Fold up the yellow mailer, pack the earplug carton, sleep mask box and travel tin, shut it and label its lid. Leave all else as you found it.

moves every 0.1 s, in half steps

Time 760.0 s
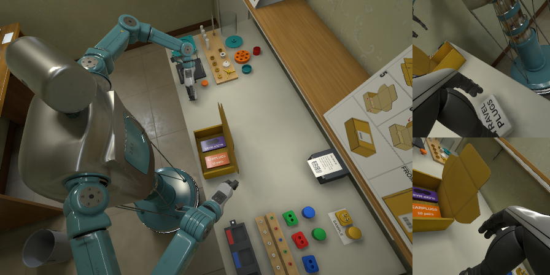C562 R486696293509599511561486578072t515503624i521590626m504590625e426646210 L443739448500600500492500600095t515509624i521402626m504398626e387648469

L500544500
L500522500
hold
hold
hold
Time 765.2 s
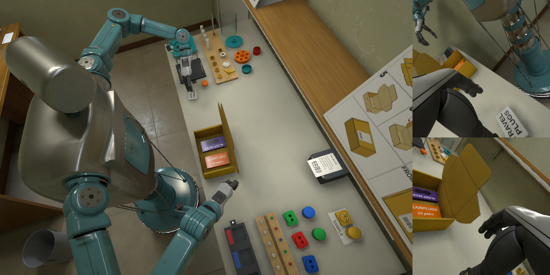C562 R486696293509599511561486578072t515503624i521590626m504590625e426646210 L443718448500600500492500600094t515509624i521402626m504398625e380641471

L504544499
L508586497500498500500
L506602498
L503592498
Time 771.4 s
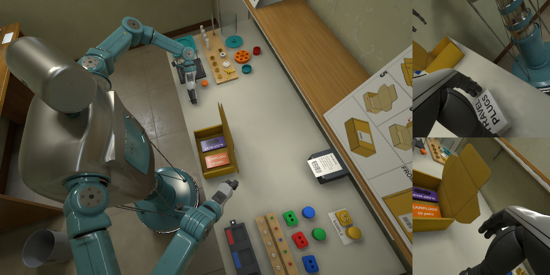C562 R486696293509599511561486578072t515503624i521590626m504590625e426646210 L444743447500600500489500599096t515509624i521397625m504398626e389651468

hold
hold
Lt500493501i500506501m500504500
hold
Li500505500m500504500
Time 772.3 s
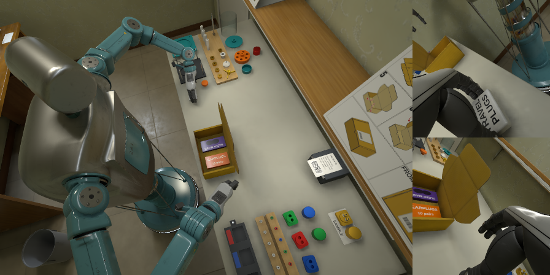C562 R486696293509599511561486578072t515503624i521590626m504590625e426646210 L444743447500600500489500599077t515499625i521407626m504406626e389651468

Lt500497500i500503500m500505500
Lt500497500i500503500m500505500
Lt500497500m500505500
Lt500502500i500503500m500499500
hold
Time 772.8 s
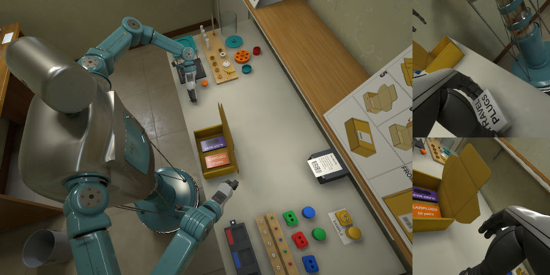C562 R486696293509599511561486578072t515503624i521590626m504590625e426646210 L444743447500600500489500599073t515498625i521410626m504410626e389651468

Lt500497500i501500500m500501500
Lt500486500i500505500m500506499
Lt501477499i500512500m500509499
Lt501476499i499515500m500509499
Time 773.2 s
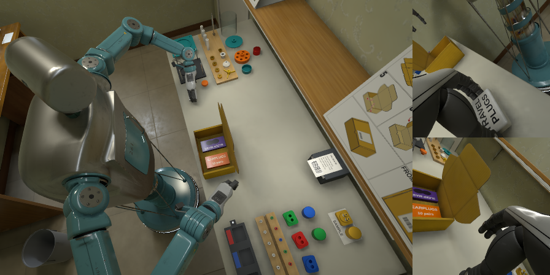C562 R486696293509599511561486578072t515503624i521590626m504590625e426646210 L444743447500600500489500599070t515496625i521411626m504410625e389651468

Lt501476498i499516499m500511499
hold
Li500516499
hold
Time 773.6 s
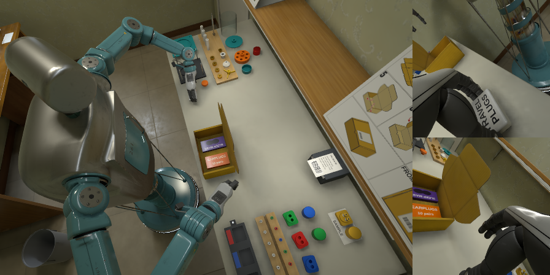C562 R486696293509599511561486578072t515503624i521590626m504590625e426646210 L444743447500600500489500599069t515496624i521412625m504412625e389651468

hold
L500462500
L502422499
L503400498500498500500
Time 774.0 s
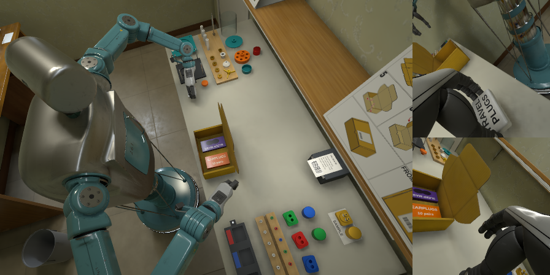C562 R486696293509599511561486578072t515503624i521590626m504590625e426646210 L444732447501600500488500599069t515496624i521412625m504412625e386648470

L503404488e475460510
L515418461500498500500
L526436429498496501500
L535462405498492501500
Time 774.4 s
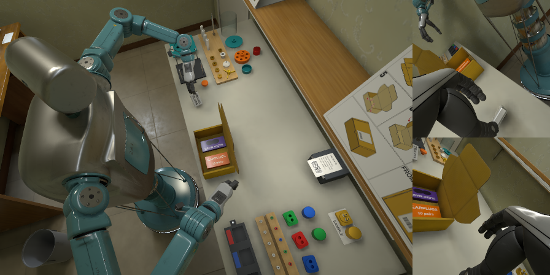C562 R486696293509599511561486578072t515503624i521590626m504590625e426646210 L448716437500600500486500599039t516476623i521425625m504420624e383641471

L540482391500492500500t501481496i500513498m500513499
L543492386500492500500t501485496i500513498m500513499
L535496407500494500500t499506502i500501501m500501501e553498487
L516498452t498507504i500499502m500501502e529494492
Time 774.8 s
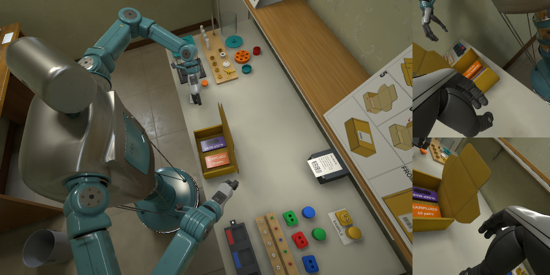C562 R486696293509599511561486578072t515503624i521590626m504590625e426646210 L455715416500600501481499598022t516468622i521434625m504428625e393641469

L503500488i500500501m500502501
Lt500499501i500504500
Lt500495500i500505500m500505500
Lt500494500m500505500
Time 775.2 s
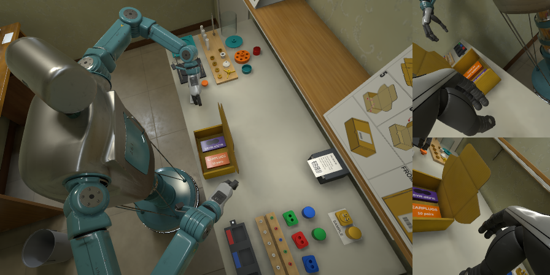C562 R486696293509599511561486578072t515503624i521590626m504590625e426646210 L455715415500600500481500598019t515469625i521437625m504433625e394640468

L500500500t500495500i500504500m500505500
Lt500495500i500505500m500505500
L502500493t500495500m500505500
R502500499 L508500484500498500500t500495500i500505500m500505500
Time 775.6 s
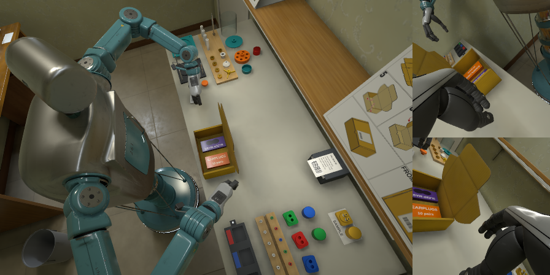C562 R486696293509599511561486578072t515503624i521590626m504590625e426646210 L455715415500600500481500598007t515463625i521442625m504440625e395640468

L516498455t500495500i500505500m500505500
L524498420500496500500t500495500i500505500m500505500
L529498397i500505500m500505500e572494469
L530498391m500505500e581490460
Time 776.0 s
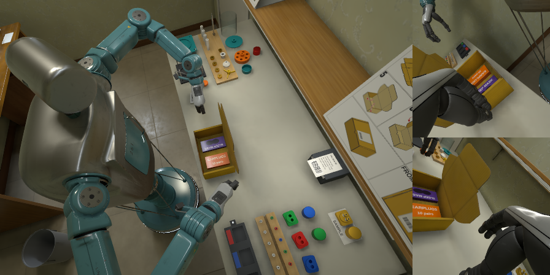C562 R486696293509599511561486578072t515503624i521590626m504590625e426646210 L460714398500600500479500598000t515459625i521447626m504446626e405640464

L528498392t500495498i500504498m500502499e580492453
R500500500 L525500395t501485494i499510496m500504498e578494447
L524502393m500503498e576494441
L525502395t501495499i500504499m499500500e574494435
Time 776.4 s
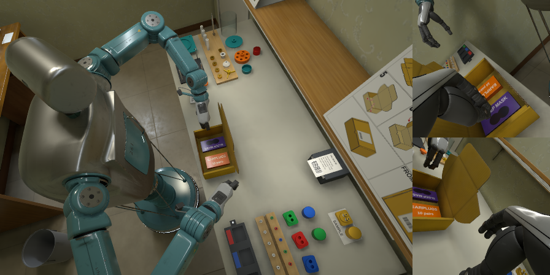C562 R486696293509599511561486578072t515503624i521590626m504590625e426646210 L466715375500600501479499598000t514456624i520448626m504448624e422639453

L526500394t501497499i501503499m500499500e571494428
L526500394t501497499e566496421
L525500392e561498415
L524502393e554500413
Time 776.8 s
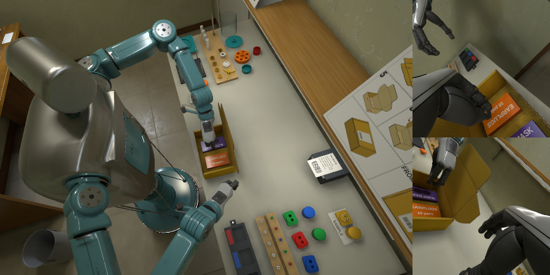C562 R486696293509599511561486578072t515503624i521590626m504590625e426646210 L471715352500600501479499598000t515457624i522448626m504447625e436638436

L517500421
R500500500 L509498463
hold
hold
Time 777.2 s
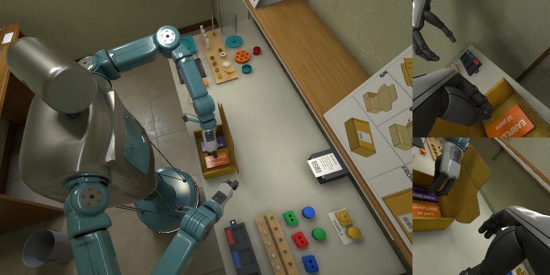C562 R486696293509599511561486578072t515503624i521590626m504590625e426646210 L473715345500600500479500598000t515457624i522448626m504447625e440638427

hold
L486502551500488500500t500498499i499502499
L473500599500478500500t500509501i500491502m500490502
L467498624498476501500t500528502i502474502m500479502e436472597
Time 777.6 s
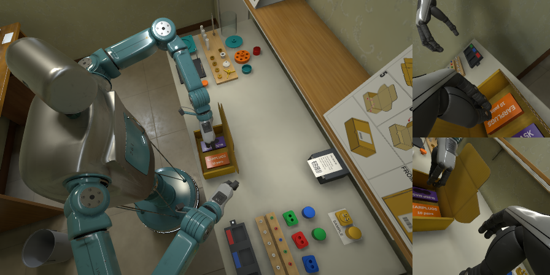C562 R486696293509599511561486578072t515503624i521590626m504590625e426646210 L469715358500600500469500595004t514461625i522443627m504442626e436635436

L466498623498476501500t501537500i500467500m500469501
L469498620500474500500t500530499i499476499
L471500619501474502500i498485498m500484499
L469500620501474502500t500506499i499494499e397510580
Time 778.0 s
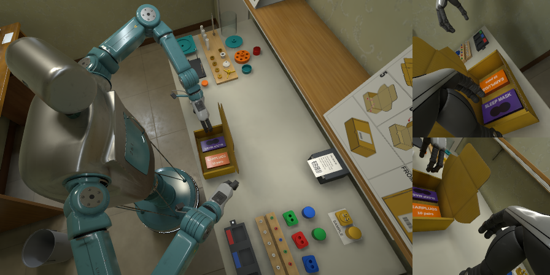C562 R486696293509599511561486578072t515503624i521590626m504590625e426646210 L463714383500600499452500588067t515495625i521412626m504413626e419633455

L470500622501474502500i500497499m500496499
L471504619501466502500e384520559
L473508615500454500500e380526547
L470514612500442500500e384526534
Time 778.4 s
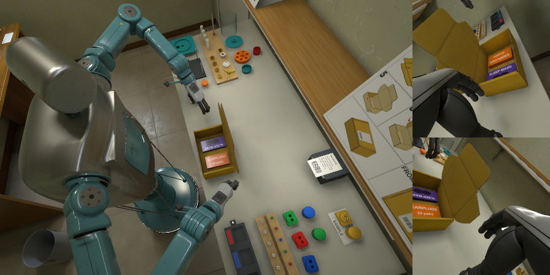C562 R486696293509599511561486578072t515503624i521590626m504590625e426646210 L457715408500600499429501570070t515496624i521411626m504411625e394637468

L468518608501432502500e392518523
L468518606501428502500
L467520604503426500500
L467520601502424499500
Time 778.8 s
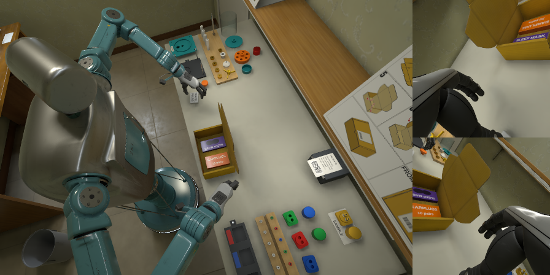C562 R486696293509599511561486578072t515503624i521590626m504590625e426646210 L450719431500600500403500525070t515496624i521411626m504411625e373641472

L469518594500428500500
L481512560500454500500
L493504523
hold
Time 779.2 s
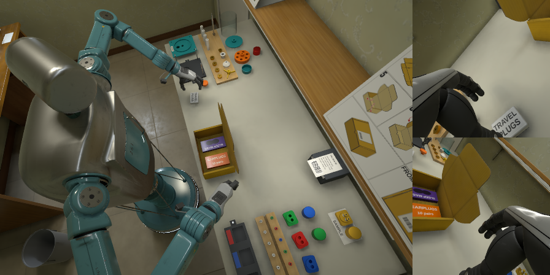C562 R486696293509599511561486578072t515503624i521590626m504590625e426646210 L446721441500600500400500498070t515496624i521411626m504411625e364641472

L502500499
L502500499500500500500
hold
hold
L497538500
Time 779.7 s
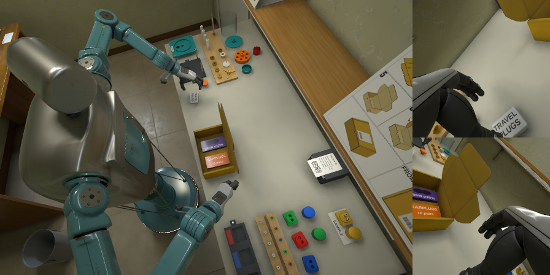C562 R486696293509599511561486578072t515503624i521590626m504590625e426646210 L447721441500600500400500498070t515496624i521411626m504411625e364641472

L496576501
L496588501
L497578500
L499558498
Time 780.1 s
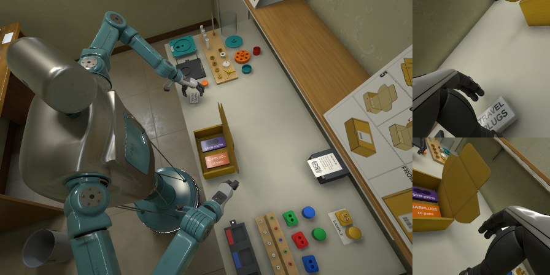C562 R486696293509599511561486578072t515503624i521590626m504590625e426646210 L446738441500600500400500498070t515496624i521411626m504410625e372645472

L500540500
L501520502
L500508500
hold
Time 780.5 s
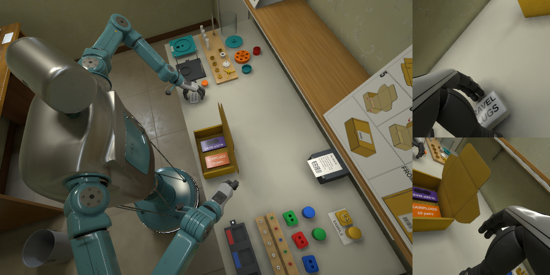C562 R486696293509599511561486578072t515503624i521590626m504590625e426646210 L446743441500600500400500498070t515496624i521411626m504410625e375648471

hold
hold
Lt500494500i500505500m500505500
hold
Lm500505500
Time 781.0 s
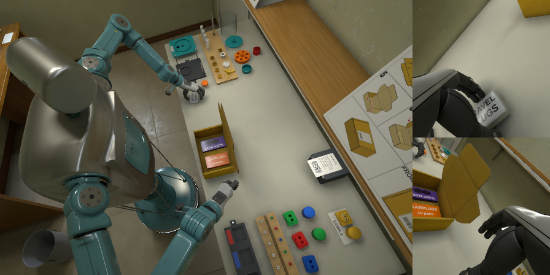C562 R486696293509599511561486578072t515503624i521590626m504590625e426646210 L446743441500600500400500498061t515491624i521415625m504415625e375648471

Lt500495500i500505500m500505500
Lt500495500i500505500m500505500
Li500505500m500505500
Lt500496500i500505500m500505500
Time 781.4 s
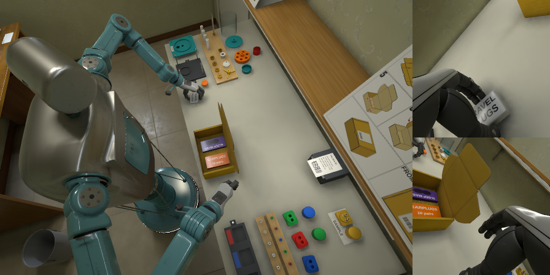C562 R486696293509599511561486578072t515503624i521590626m504590625e426646210 L446743441500600500400500498051t515486624i521420626m504421625e375648471

Lt500496500i500505500m500505500
Lt500496500i500505500m500505500
Lt500501500i500505500m500505500
Lt500496500i500503500m500501500
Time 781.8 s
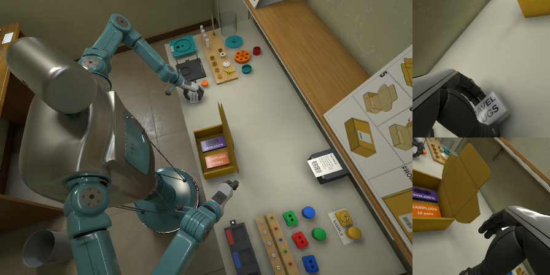C562 R486696293509599511561486578072t515503624i521590626m504590625e426646210 L446743441500600500400500498046t515486624i521425626m504425626e375648471

Lt501485498i500507499m500503499
Lt502476495i499512497m500505498
Lt502475495i499514497m500507498
Lt502475494i499517496m500510497
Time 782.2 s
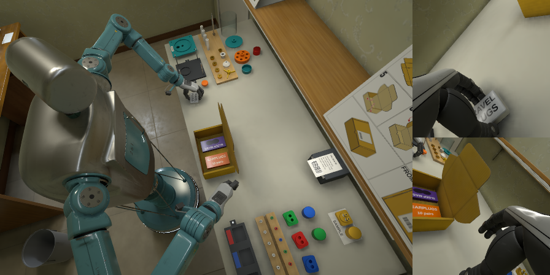C562 R486696293509599511561486578072t515503624i521590626m504590625e426646210 L446743441500600500400500498043t515482624i521425625m504425625e375648471

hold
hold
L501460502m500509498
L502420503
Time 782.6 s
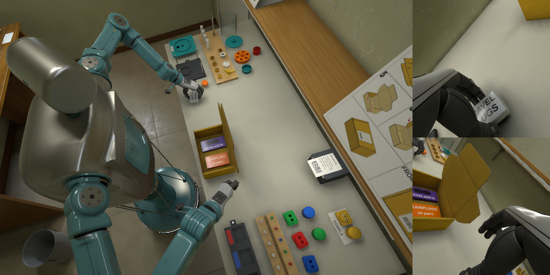C562 R486696293509599511561486578072t515503624i521590626m504590625e426646210 L446738441500600500400500498042t515482624i521425625m504425625e374646471

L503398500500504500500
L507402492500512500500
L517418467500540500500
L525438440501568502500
